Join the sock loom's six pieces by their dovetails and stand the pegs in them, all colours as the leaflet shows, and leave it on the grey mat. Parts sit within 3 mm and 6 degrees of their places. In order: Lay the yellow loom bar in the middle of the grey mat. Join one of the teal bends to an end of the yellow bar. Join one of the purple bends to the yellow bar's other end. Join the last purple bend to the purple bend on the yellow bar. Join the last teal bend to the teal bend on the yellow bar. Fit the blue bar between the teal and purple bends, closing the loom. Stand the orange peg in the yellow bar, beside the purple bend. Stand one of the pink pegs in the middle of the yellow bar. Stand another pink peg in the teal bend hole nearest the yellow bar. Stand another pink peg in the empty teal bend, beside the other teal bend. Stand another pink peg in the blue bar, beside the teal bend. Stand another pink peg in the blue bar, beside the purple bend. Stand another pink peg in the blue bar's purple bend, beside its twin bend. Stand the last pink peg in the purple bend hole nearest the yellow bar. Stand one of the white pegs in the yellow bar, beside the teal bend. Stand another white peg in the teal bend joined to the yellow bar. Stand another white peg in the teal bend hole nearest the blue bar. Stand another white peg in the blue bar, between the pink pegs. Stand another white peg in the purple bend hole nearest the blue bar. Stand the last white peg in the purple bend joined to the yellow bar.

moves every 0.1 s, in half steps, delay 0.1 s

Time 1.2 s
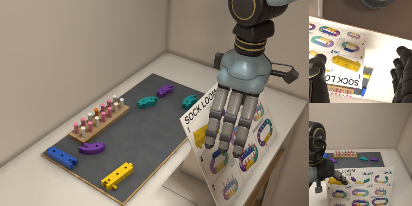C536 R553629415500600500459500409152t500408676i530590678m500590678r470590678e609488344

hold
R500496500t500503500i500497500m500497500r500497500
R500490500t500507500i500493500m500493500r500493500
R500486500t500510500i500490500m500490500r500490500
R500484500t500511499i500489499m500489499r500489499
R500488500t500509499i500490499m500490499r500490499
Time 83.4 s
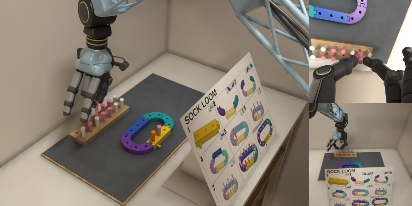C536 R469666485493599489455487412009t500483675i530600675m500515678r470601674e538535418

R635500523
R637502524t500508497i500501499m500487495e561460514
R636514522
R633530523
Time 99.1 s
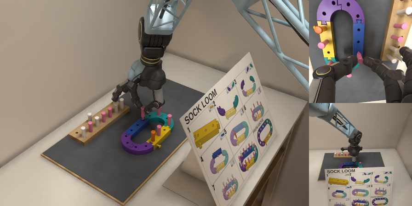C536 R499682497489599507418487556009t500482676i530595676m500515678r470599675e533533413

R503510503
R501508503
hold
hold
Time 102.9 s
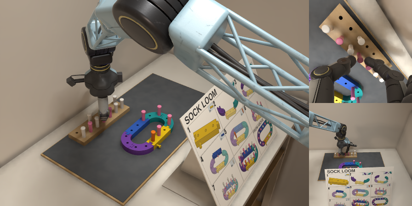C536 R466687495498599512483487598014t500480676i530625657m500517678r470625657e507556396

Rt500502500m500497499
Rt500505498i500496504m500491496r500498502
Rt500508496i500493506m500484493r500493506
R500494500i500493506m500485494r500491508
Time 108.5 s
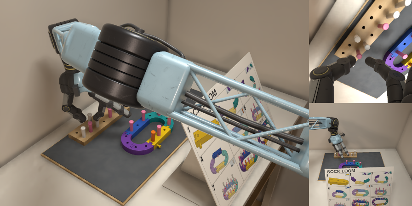C536 R457681483513599500599487504021t500477675i530621660m500521678r470625657e494576383

hold
R500502500
R501510503
R501518503
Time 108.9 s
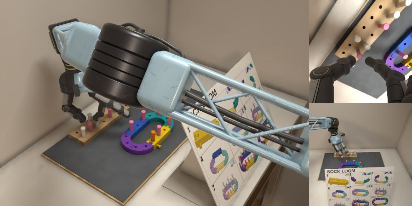C536 R457682483513599500599487504021t500477675i530624657m500521678r470625657e494576383

R501522503
R502520501t500502500m500497500
R502516501t500504500m500495500
R502510501m500495500
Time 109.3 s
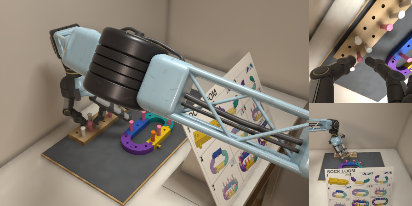C536 R457686483513599500599487504017t500478675i530624657m500519678r470625657e494578384

R500504500t500504500m500496500
Rt500501500m500498499
Rt500504499i500497503m500491497r500498502
R500498500t500508497i500493506m500485494r500494505
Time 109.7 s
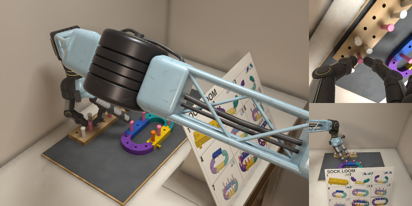C536 R457687483513599500599487504012t500481676i530624657m500516678r470625657e494579384

R500490500t500510496i500493506m500483493r500492507
R503478499t500512496i500492506r500492506
R505466498500498500500i500492506r500492506
R516464493500496500500t500511496i500492506m500486494r500492506
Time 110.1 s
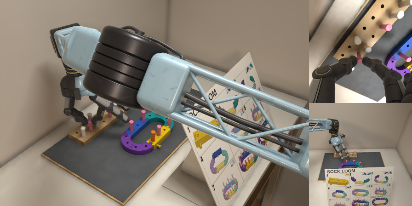C536 R457683483513599500599487505009t500482675i530615665m500514677r470615665e494576383

R540476481500490500500t500510496i500492505r500492505
R566490468500484500500i500492505m500487495r500492505e497448449
R591498454500478500500t500509497i500492505r500493504e498438439
R604498449501476498500i500492505r500492504e504430437
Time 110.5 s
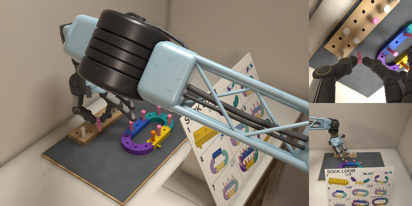C536 R469680477512599502598488515009t500482675i530605671m500514678r470606671e494565374

R603498451501476498500t500508497i500492504m500488495r500493504e509432450
R585500459499480497500i500495502r500493503e510448465
R554502472499486497500i500497501m500489496r500494503
R529500488i500496501
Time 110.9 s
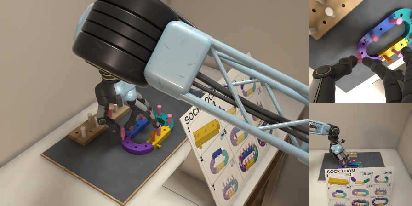C536 R486680468512599504595488529009t500482676i530598675m500514678r470597675e496553367

R510500496r500497501
Rm500490496
Rt500507497
hold
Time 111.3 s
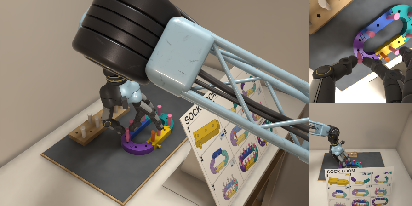C536 R488680468512599504595487529009t500482676i530594676m500514678r470594676e496553366

R500500500500498500500
R499502504499498502500
R499508508499500504500
R501510509
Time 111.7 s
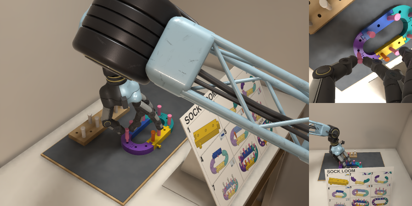C536 R487681468511599504595488530009t500482675i530594676m500514678r470594676e497553368

R503510503
R501510498
R501512498
R503510499
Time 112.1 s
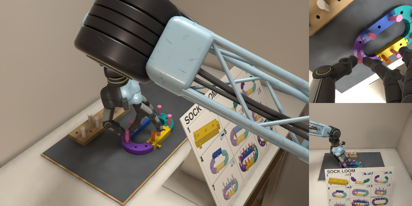C536 R488683469511599503595489530009t500482675i530594676m500514678r470594676e497554369

hold
R500500500
hold
hold
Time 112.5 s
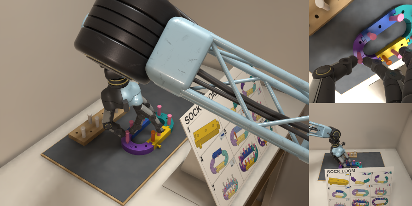C536 R488684469511599503595489530009t500482675i530594676m500514678r470594676e497554369

R500508500
R500512500t500506498m500492497
R500514500t500502499m500497499
R500508500t500499500m500501500
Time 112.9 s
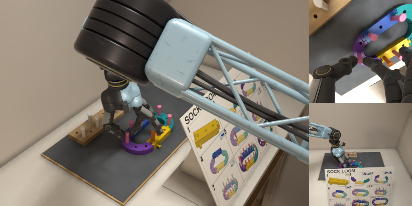C536 R488686469511599503595489530010t500482675i530594676m500515678r470594676e496555369

hold
Rt500499500m500501500
Rt500499500
Rt500496500i500502499m500503500r500502499
